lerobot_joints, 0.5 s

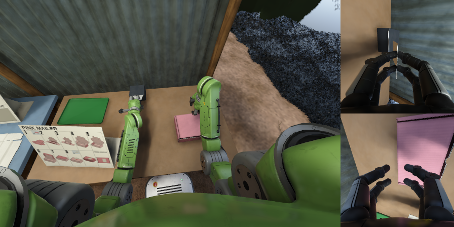R joints 3 -11 43 98 116 153 -67, 490 -217 197, 26 -1 -96, -96 -1 -26, 30, tips 18 -23 146, 18 23 147, -18 23 146, -18 -23 146. L joints -12 -21 36 89 146 50 10, 621 146 177, 90 6 -44, 44 3 90, 0, tips 18 5 146, 18 -6 146, -18 -6 145, -18 5 146. Torso joints 755. Base. Camera 100 -10 807, 52 -7 -85, -14 -99 0
{"right_j1.pos": 2.8, "right_j2.pos": -11.4, "right_j3.pos": 43.0, "right_j4.pos": 98.2, "right_j5.pos": 116.3, "right_j6.pos": 152.6, "right_j7.pos": -67.3, "right_grip.pos": 24, "right_thumb_x.pos": 18.5, "right_thumb_y.pos": -22.7, "right_thumb_z.pos": 146.5, "right_index_x.pos": 18.4, "right_index_y.pos": 23.0, "right_index_z.pos": 146.5, "right_middle_x.pos": -18.4, "right_middle_y.pos": 22.7, "right_middle_z.pos": 146.4, "right_ring_x.pos": -18.4, "right_ring_y.pos": -22.6, "right_ring_z.pos": 146.3, "left_j1.pos": -12.1, "left_j2.pos": -21.1, "left_j3.pos": 35.6, "left_j4.pos": 89.2, "left_j5.pos": 145.6, "left_j6.pos": 49.6, "left_j7.pos": 10.1, "left_grip.pos": 0, "left_thumb_x.pos": 18.5, "left_thumb_y.pos": 5.2, "left_thumb_z.pos": 146.2, "left_index_x.pos": 18.4, "left_index_y.pos": -5.7, "left_index_z.pos": 146.3, "left_middle_x.pos": -18.4, "left_middle_y.pos": -6.0, "left_middle_z.pos": 145.4, "left_ring_x.pos": -18.4, "left_ring_y.pos": 5.1, "left_ring_z.pos": 146.0, "t1.pos": 755.1, "forward.pos": 0.0, "left.pos": 0.0, "turn_left.pos": 0.0}

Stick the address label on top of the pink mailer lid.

{"right_j1.pos": 2.8, "right_j2.pos": -11.2, "right_j3.pos": 42.9, "right_j4.pos": 98.1, "right_j5.pos": 116.4, "right_j6.pos": 152.5, "right_j7.pos": -67.2, "right_grip.pos": 24, "right_thumb_x.pos": 18.5, "right_thumb_y.pos": -22.9, "right_thumb_z.pos": 146.5, "right_index_x.pos": 18.4, "right_index_y.pos": 23.2, "right_index_z.pos": 146.3, "right_middle_x.pos": -18.4, "right_middle_y.pos": 23.0, "right_middle_z.pos": 146.5, "right_ring_x.pos": -18.4, "right_ring_y.pos": -23.0, "right_ring_z.pos": 146.4, "left_j1.pos": -18.8, "left_j2.pos": -29.1, "left_j3.pos": 42.3, "left_j4.pos": 97.1, "left_j5.pos": 137.9, "left_j6.pos": 69.0, "left_j7.pos": 7.0, "left_grip.pos": 0, "left_thumb_x.pos": 18.4, "left_thumb_y.pos": -9.2, "left_thumb_z.pos": 139.0, "left_index_x.pos": 18.4, "left_index_y.pos": 13.9, "left_index_z.pos": 136.0, "left_middle_x.pos": -18.4, "left_middle_y.pos": 10.8, "left_middle_z.pos": 136.7, "left_ring_x.pos": -18.4, "left_ring_y.pos": -13.8, "left_ring_z.pos": 136.0, "t1.pos": 755.1, "forward.pos": 0.0, "left.pos": -0.1, "turn_left.pos": 0.0}
